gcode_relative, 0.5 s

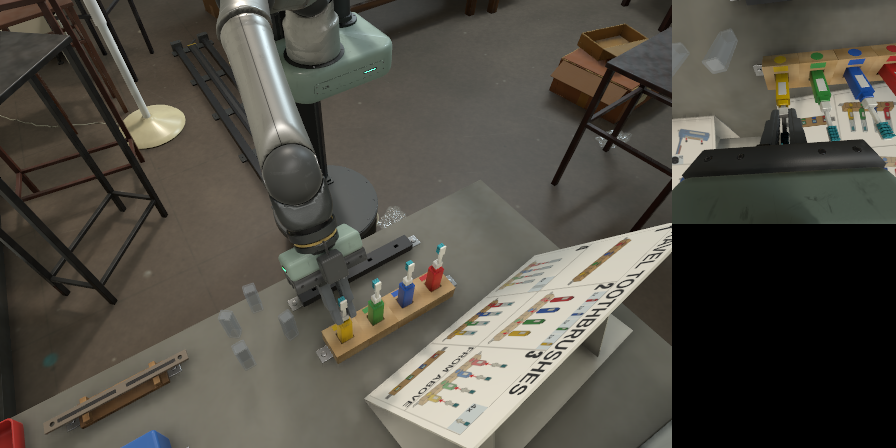R 756 -328 113, 51 0 -86, 0 100 0, 12. Camera 1018 -453 688, -56 27 -78, 50 87 -6

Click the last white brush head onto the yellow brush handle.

G91 G1 X-0.1 Y0.2 Z-1.5 A0.0 B0.0 C0.0 S0.0
